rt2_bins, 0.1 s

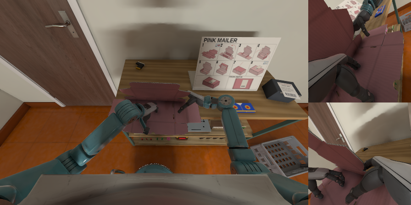R 473 -121 820, -27 86 -42, 96 29 -2, 87, tips 15 -1 126, 21 96 125, 4 106 125. L 416 21 777, 1 0 -100, -81 59 -1, 85, tips 16 3 125, 21 -96 125, 4 -98 125. Base. Head 0 56. Camera 158 0 1300, 56 0 -83, 0 -100 0

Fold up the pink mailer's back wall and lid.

0 136 121 130 127 138 125 28 128 128 128 128 128 128 128 128 128 128 128 128 128 128 128 23 128 128 128 128 128 128 128 129 129 128 128 128 128 128
